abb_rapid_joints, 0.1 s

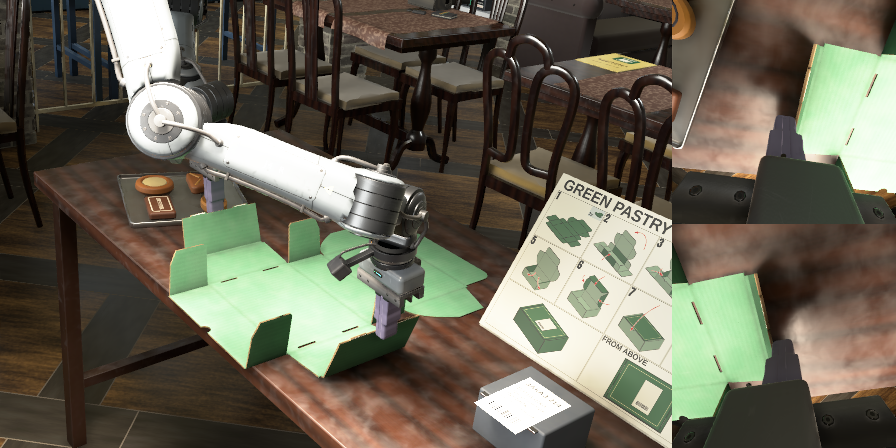R joints 15 18 -7 66 -63 -63 20, 472 -283 873, 5 8 -100, 69 -72 -3, 0. L joints -15 27 -70 109 41 -75 76, 124 77 871, 7 2 -100, 69 -73 3, 0. Torso joints 644. Base. Camera 441 -1364 1545, -5 90 -43, 99 10 9
T_ROB_R: MoveAbsJ [15.4,18.3,-7.0,66.4,-63.2,-62.9,19.9], vmax, fine, tool0;
T_ROB_R: g_MoveTo 0.0;
T_ROB_L: MoveAbsJ [-14.7,27.1,-70.4,109.1,41.4,-75.4,75.6], vmax, fine, tool0;
T_ROB_L: g_MoveTo 0.0;
Set_torso [644.0];
Set_base [0.0,0.0,0.0];

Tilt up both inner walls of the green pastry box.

T_ROB_R: MoveAbsJ [11.4,20.3,-6.1,73.2,-64.0,-59.3,18.9], vmax, fine, tool0;
T_ROB_R: g_MoveTo 15.0;
T_ROB_L: MoveAbsJ [2.7,27.9,-93.7,108.7,56.3,-84.1,79.1], vmax, fine, tool0;
T_ROB_L: g_MoveTo 0.4;
